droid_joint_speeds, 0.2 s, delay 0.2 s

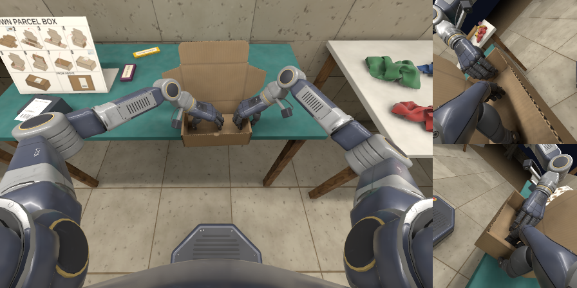R joints 34 63 -74 65 93 -78 -70, 532 -117 813, 1 0 -100, -5 100 0, 17, tips 15 35 123, 20 66 125, 4 67 125, -13 66 121, -28 65 109. L joints 30 71 -93 70 101 -52 -59, 537 38 796, 11 0 -99, -4 100 -1, 84, tips 14 2 124, 21 -98 125, 4 -95 125, -13 -97 122, -28 -97 106. Torso joints 520. Base. Head 0 58. Camera 100 1 1367, 53 0 -85, 0 -100 0

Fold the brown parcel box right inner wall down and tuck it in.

[0.00, 0.00, 0.00, 0.00, 0.00, 0.00, 0.00, 1.00, 0.004, 0.017, -0.006, 0.002, -0.022, -0.007, 0.002, -0.025, -0.008, 0.000, 0.000, 0.000, 0.000, -0.021, 0.000, 0.00, 0.00, 0.00, 0.00, 0.00, 0.00, 0.00, 0.13, 0.000, 0.000, 0.000, 0.000, 0.000, 0.000, 0.000, 0.000, 0.000, 0.000, 0.000, 0.000, 0.000, 0.000, 0.000, 0.000, 0.000, -0.001, 0.00, 0.00, 0.00]
